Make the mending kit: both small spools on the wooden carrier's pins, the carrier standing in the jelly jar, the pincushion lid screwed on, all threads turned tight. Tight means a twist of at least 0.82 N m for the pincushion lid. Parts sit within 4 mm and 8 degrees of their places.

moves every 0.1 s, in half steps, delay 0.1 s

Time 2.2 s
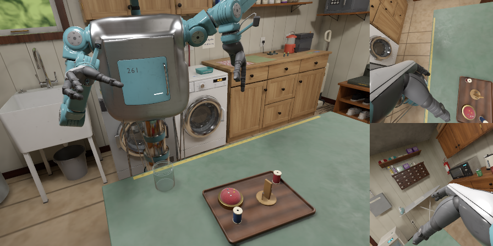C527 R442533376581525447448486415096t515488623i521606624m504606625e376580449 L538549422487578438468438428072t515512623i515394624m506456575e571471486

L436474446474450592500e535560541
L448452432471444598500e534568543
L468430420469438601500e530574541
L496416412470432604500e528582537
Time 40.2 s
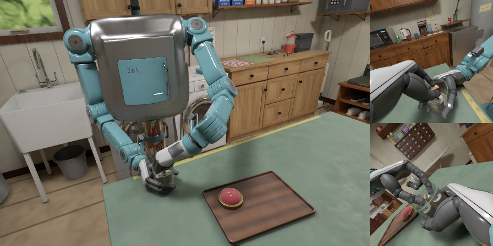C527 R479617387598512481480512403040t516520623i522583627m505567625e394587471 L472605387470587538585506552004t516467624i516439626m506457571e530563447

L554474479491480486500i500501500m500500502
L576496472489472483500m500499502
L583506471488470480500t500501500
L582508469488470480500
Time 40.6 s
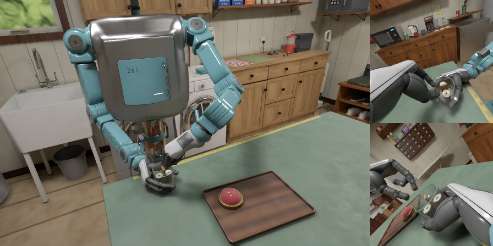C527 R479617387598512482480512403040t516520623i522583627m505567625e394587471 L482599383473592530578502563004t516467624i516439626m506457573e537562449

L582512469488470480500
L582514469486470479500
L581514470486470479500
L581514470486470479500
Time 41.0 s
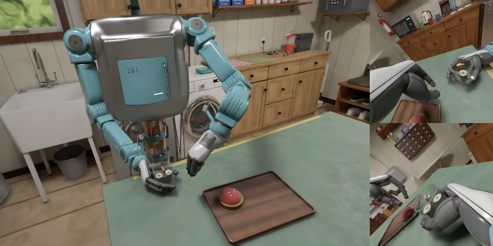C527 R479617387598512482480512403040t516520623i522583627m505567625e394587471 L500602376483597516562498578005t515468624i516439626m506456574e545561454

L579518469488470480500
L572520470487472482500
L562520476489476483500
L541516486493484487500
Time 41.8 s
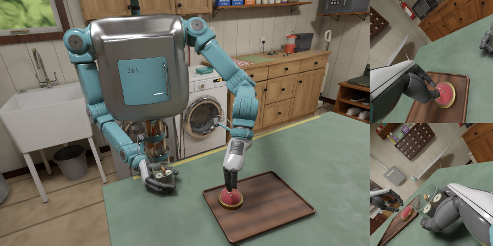C527 R479617387598512482480512403040t516520623i522583627m505567625e394587471 L523607367500600500536500593005t515468624i516439626m506456574e550561458

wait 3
Lt500501501i500497501m500500501
Lt499510502i500486502m499500509
Lt499526502i500473502m498486535
Lt500537499i503469500m499458547
Rt501521497i499495500 Lt501533497i507472497m499446536
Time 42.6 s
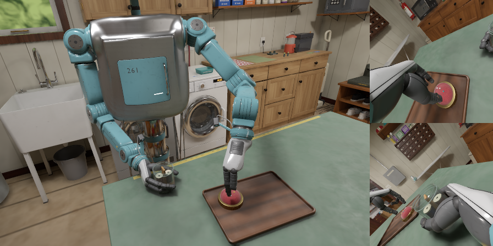C527 R479617387598512481480512403040t516520623i522583627m505567625e394587471 L523608367500600500536500593036t514485627i516418628m505451600e550561458

Lt501521496i506481496m502455515
Li505490498m502475502
Lt500503499m501489500
hold
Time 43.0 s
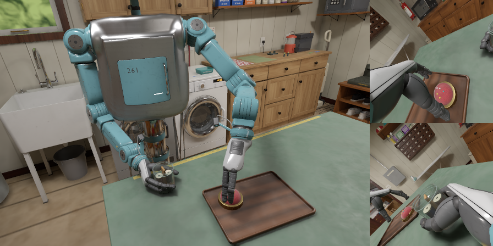C527 R479617387598512481480512403041t516519623i521582627m505567625e394587471 L523607367500600500536500593096t515512623i523395624m506396626e550561458

Rt501523496
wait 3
L500518500t500493501i500506501m500502499
L500536500t500490501i500509501m500505499
L500540500
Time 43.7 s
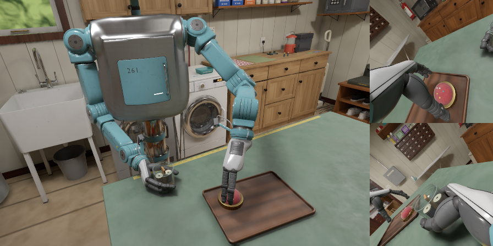C527 R479617387598512481480512403041t516519623i521582627m505567625e394587471 L523609367500600500536500593096t515510623i524396624m506395626e550561458

L500536500500498500500m500505500
L500532500m500505500
L500526500
L500520500
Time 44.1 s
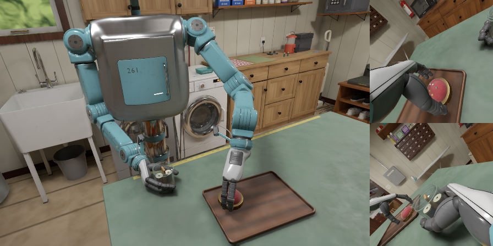C527 R479617387598512481480512403041t516519623i521582627m505567625e394587471 L523617367500600500535500594085t515502624i524403625m506401625e547563459

L500514500
L500508500
hold
hold
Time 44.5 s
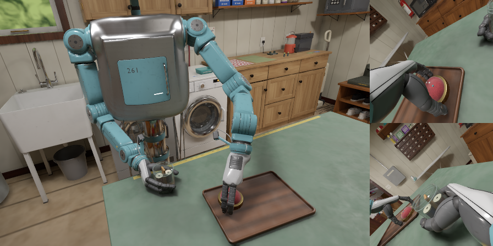C527 R479617387598512481480512403041t516519623i521582627m505567625e394587471 L523620367500600500535500594084t515502624i524403625m506403625e546564459

hold
hold
L501502498
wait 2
Rt500523496
hold
Lt500495500i500505500m501503500
Lt500493500i500507500m501506500
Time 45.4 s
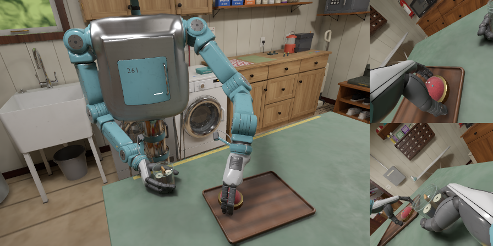C527 R479617387598512481480512403041t516519623i521582627m505567625e394587471 L523620367500600500535500594084t515502624i524404625m506403625e546564459

Lt500493500i500507500
Lt500493500i500507500m500505500
Lt500497500i500507500m500505500
Lt500499500i500501500m500505500
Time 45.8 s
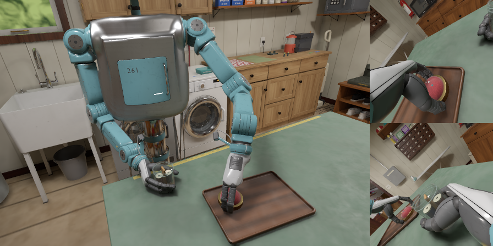C527 R479617387598512481480512403041t516519623i521582627m505567625e394587471 L523620367500600500535500594070t515496624i524411625m507410625e546564459

Lt500496501i500502501m500500501
Lt501482500i499508500m500505500
Lt501469498i499515500m499511499
L500500500t502462494i498520499m499517497
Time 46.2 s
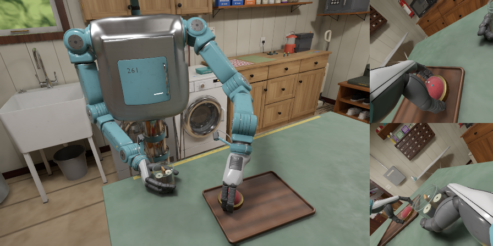C527 R479617387598512481480512403041t516519623i521582627m505567625e394587471 L523620367500600500535500594068t515494624i524412625m507411625e546564459

L499496502
L494478503500492500500i498521498m500517497e511496506
L483458507500482500500
L463450514500472500500
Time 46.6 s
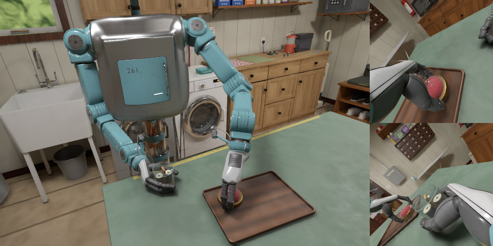C527 R479617387598512481480512403041t516519623i521582627m505567625e394587471 L523617367500600500531500595066t515493625i524412625m506411625e547564459

L447452519500464500500
L438456524500462500500
L432462525500462500500
L431468527500460500500
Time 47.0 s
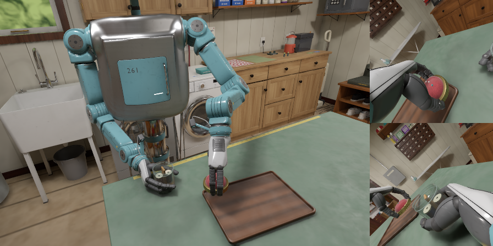C527 R479617387598512482480512403041t516519623i521582627m505567625e394587471 L511607372500600500506500600066t514493625i524412625m506411625e545567461

L429472528502460501500
L429474528502462501500
L428478530500462500500
L426480529501462498500
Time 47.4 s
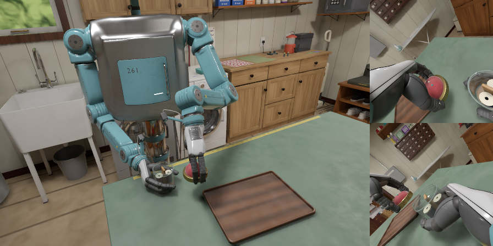C527 R479617387598512481480512403041t516519623i521582627m505567625e394587471 L496601378500600500477500597066t514493625i524412625m506411625e534572460

L426482529501462498500
L426486529500462500500e423504482
L428494530500462500500e424500485
L440502525501468498500
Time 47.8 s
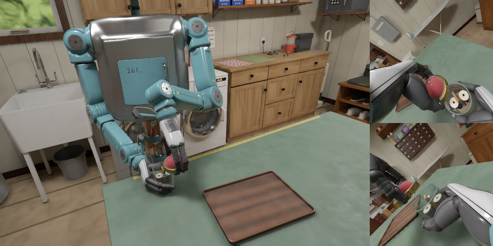C527 R479617387598512481480512403041t516519623i521582627m505567625e394587471 L480597385500600499450500587066t514493625i524412625m506411625e517575457

L455512517503476499500e453496491
L475512509502486501500e482494491
Le500494491
hold
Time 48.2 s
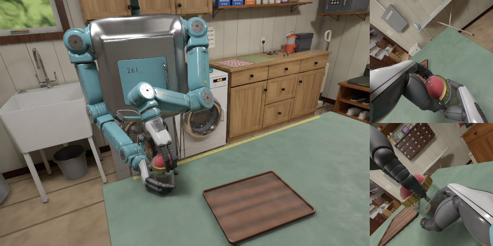C527 R479617387598512481480512403041t516519623i521582627m505567625e394587471 L472599388500600500437500578066t514493625i524412625m506411625e507574455

L500500500500500500500
Rt499522496i500496500 Lt504464493
hold
hold
hold
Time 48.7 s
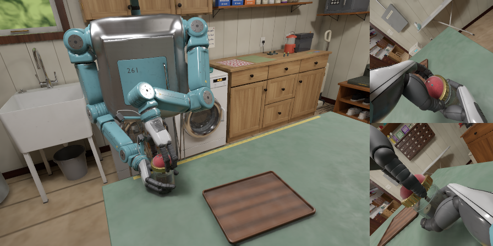C527 R479617387598512481480512403040t515519623i521582627m505567625e394587471 L472599388500600500437500578066t515493624i524412625m506411625e508574454

L502506496508500506500
L504510493514500512500
L504512493511500508500
L501510498504500505500
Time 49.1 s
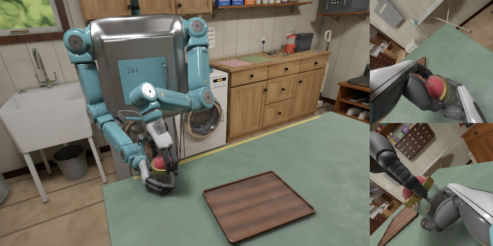C527 R479617387598512481480512403040t515519623i521582627m505567625e394587471 L473601387495600506437492577066t515493624i524412625m506411625e508573454

L497506501
L498504504500500500500
L495504504
L495502506497500496500
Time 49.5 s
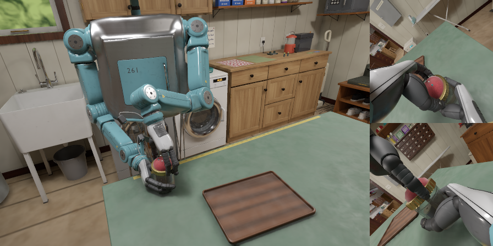C527 R479617387598512481480512403040t515519623i521582627m505567625e394587471 L472602388494600507437490577066t515493624i524412625m506411625e507574454

L495502504494500495500
L496502503492500494500
L497502501494500495500
L500504500493500496500
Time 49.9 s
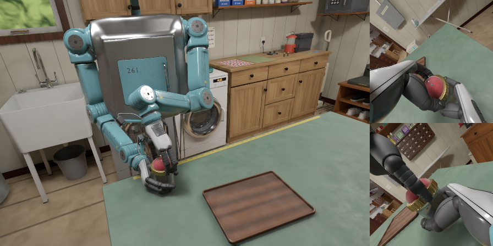C527 R479617387598512481480512403040t515519623i521582627m505567625e394587472 L472602388498600503437496578066t515492624i524412625m506411625e507574455

hold
Rt502522496 L501504498
L501504498
L501504498
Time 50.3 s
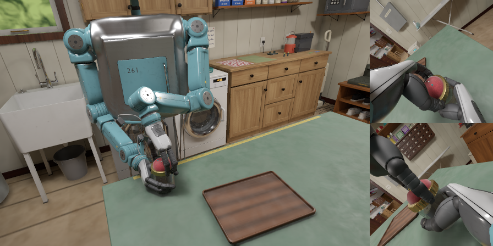C527 R479617387598512481480512403040t516520623i521582627m505567625e394587471 L472603388499600501437499578066t515492624i524412625m506411625e508575456

hold
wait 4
L500502500500520500500
L500500500500542500500
L500502500499566502500e571498508
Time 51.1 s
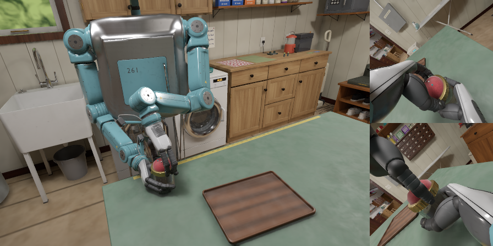C527 R479617387598512482480512403040t516520623i521582627m505567625e394587471 L472603388499600500441499581066t515493624i524412625m506412625e509575456

L500502500501584503500
L503502499501592503500
L501502498498594504500t502465494
L501502498498594504500
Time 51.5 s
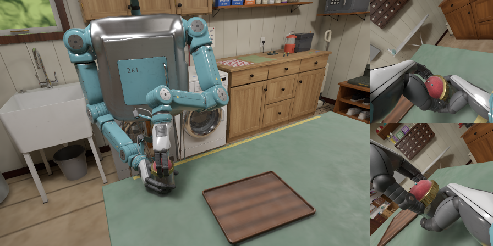C527 R479617387598512481480512403040t516520623i521582627m505567625e394587471 L472603388499600501494499600066t516493624i524412625m506412625e525573458

L501502498501594503500
L501502498501594503500
L501502498500594504500
L501502498500594504500
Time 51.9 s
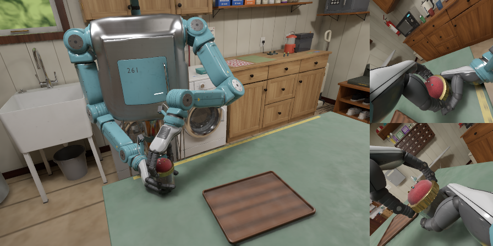C527 R479617387597512481480512403040t516520623i521582627m505567625e394587472 L472604388499600502560500580066t516493624i524412625m506412625e539566455

L501502498499594502500
L499502497499594502500t501465494m501516498
Rt499521496 L499502497499596502500
L499502497499596502500
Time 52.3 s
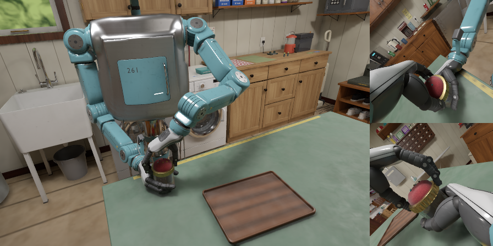C527 R479617387597512481480512403040t516520623i521582627m505567625e394587472 L472604388498600502597501524066t516493624i524412625m506412625e539557446

L498502499500592500500
L498502499500576500500
L498502499500556500500
L498500499500530500500
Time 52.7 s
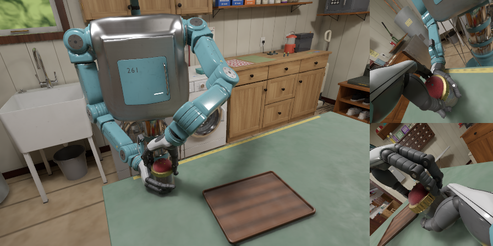C527 R479617387597512481480512403040t516520623i521582627m505567625e394587471 L472604387498600503592503461066t516493624i524412625m507412625e526550435

hold
L499502502501502498500
hold
Lt500473496i498516499m500512498
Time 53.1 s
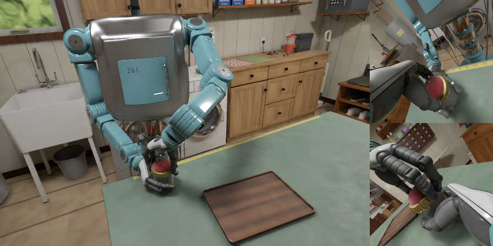C527 R479617387597512481480512403040t516520623i521582627m505567625e394587471 L472604387498600503586503449066t516493624i524412625m507412625e521548433

Lt500491500i499505500m500504500
Lt500501500i500499500m500499500
Lt500501500i500499500m500499500
Lt500501500i500498500m500498500
Lt500501500i500498500m500498500
Lt500505500i500495500m500495500
Lt499511500i500490500m500490500
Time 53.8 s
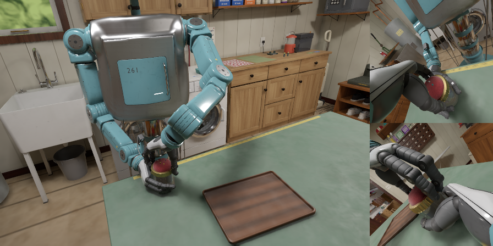C527 R479617387598512481480512403040t515520623i521582627m505567625e394587471 L472604388499600503586503449072t516496624i524409625m507409625e521548433

Lt499508500i500493500m500492500
Li499498500m500497500
L501500498500494500500
L501500498501456498500t500499500
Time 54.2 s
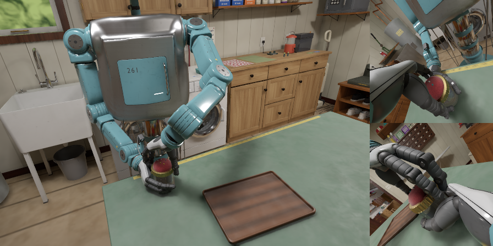C527 R479617387598512481480512403040t515520623i521582627m505567625e394587471 L472604388499600503586503449090t515506624i524401625m507400625e521548433

L502500501501416498500
L504500502501396498500
L501500503500392500500
L499500502500394500500
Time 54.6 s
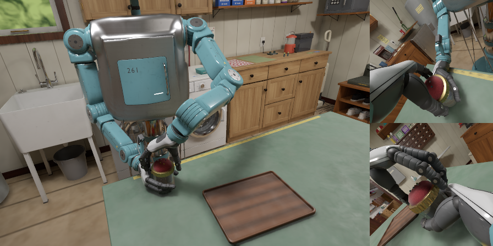C527 R479617387597512481480512403040t515520623i521582627m505567625e394587471 L472604387500600503600500497088t515505624i523402625m507401625e534555442

L499498502500396500500
Rt501521497m500480492 L499498502500396500500
L499500502501394498500
L497500501501392498500
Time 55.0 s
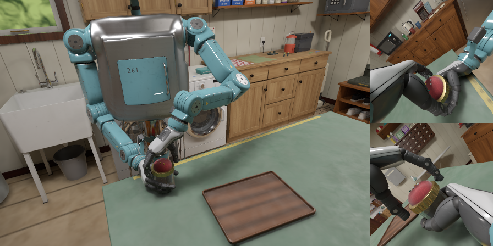C527 R479617387598512481480512403040t515520623i521582627m505567625e394587471 L472604388499600502573499568088t515505624i523402625m507401625e542562453

L498500499501392498500
L500500500502392496500
L500500500502390496500
L497500501502390496500e397518486
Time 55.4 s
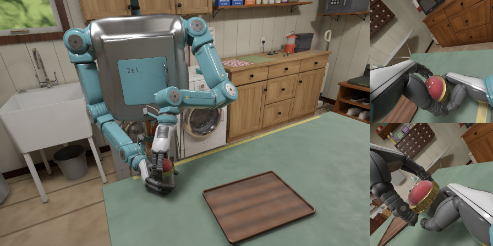C527 R479617387598512481480512403040t516519623i521582627m505567625e394587471 L472604388498600502503498600088t515505624i523402625m507401625e529571457

L497502501503396495500
L499502502501432494500
L498502504502474496500
L501502503
